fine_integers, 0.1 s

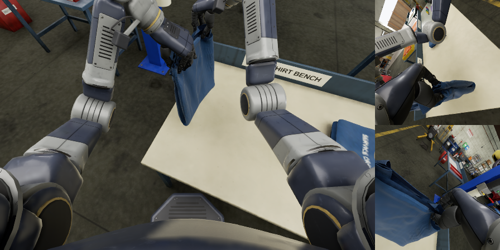R 667 -50 350, 15 1 -99, 57 82 10, 5, tips 19 38 124, 21 59 127, 5 56 126, -13 51 123, -27 51 109. L 488 25 349, 19 0 -98, 18 98 4, 5, tips 14 -29 124, 21 -47 125, 8 -49 125, -12 -48 122, -28 -88 110. Base. Head 0 60. Camera 102 0 685, 49 0 -87, 0 -100 0
66727,-5029,34991,9042,28653,882,455,1908,3793,12361,2089,5906,12677,455,5590,12585,-1300,5126,12285,-2748,5071,10944,48786,2520,34929,2739,29354,269,464,1388,-2857,12432,2088,-4726,12463,818,-4915,12505,-1178,-4762,12193,-2768,-8775,10969,0,0,0,-10,10503

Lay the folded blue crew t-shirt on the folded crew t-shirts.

68307,-4589,36456,9004,28522,1056,0,2042,7265,10529,1939,3373,11538,485,4400,11992,-1281,4821,12114,-2740,5067,10945,50404,3125,36416,2673,29231,419,0,1936,-6749,10631,1839,-2682,11416,533,-3939,11990,-1099,-4285,11923,-2764,-8862,10972,0,-2,-2,-10,10493
